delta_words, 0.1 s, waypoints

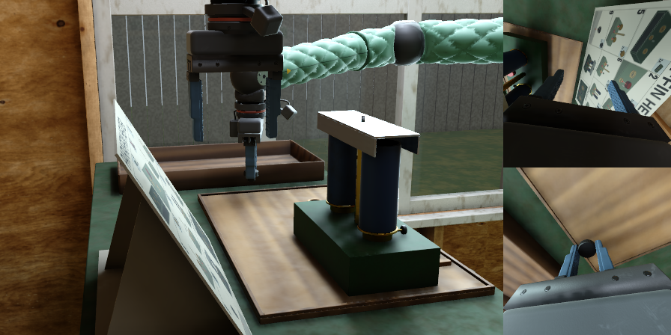R -3 320 1239, 0 100 0, -7 0 -100, 30. L -22 132 720, -1 100 0, -97 -1 -23, 83. Camera 388, 0 24 97, 100 1 0

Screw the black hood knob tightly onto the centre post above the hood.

R right 30 up 70 near 60 tipaway 0 close 10 L away 1 tipaway 0
